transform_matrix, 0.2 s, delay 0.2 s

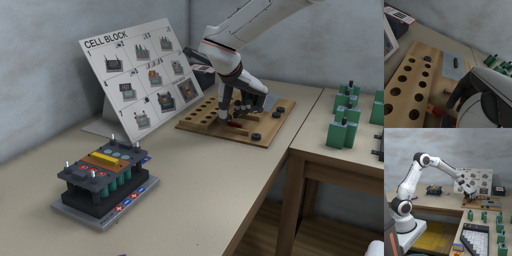R 616 -365 25, 12 -2 -99, -17 -99 0, 3, tips 25 49 154, 25 85 157, 9 62 105, -14 58 94, -30 55 84. Base. Camera 173 497 469, 51 -74 -44, -83 -56 0
matrix: 0.979 -0.167 0.116 0.616 -0.166 -0.986 -0.020 -0.365 0.118 0.000 -0.993 0.025; gripper: 0.003; thumb: 0.025 0.049 0.154; index: 0.025 0.085 0.157; middle: 0.009 0.062 0.105; ring: -0.014 0.058 0.094; little: -0.030 0.055 0.084
base: 0.000 0.000 0.000

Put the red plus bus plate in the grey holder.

matrix: 0.978 -0.175 0.115 0.616 -0.173 -0.985 -0.021 -0.365 0.117 0.000 -0.993 0.014; index: 0.025 0.084 0.157; ring: -0.014 0.058 0.093; little: -0.030 0.056 0.084
